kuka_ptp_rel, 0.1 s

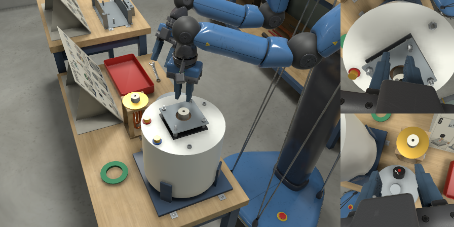R joints 27 -7 116 22 -85 -41, 464 -322 1013, 51 15 -85, 28 -96 0, 56. L joints -37 32 72 0 -104 -105, 510 -107 1029, -1 0 -100, -61 79 1, 25. Torso joints 836. Base. Camera 955 526 1691, -38 -61 -69, -85 52 1

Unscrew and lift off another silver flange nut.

L: PTP_REL {A1 0.81, A2 2.97, A3 -5.21, A4 0.05, A5 2.60, A6 -12.81}
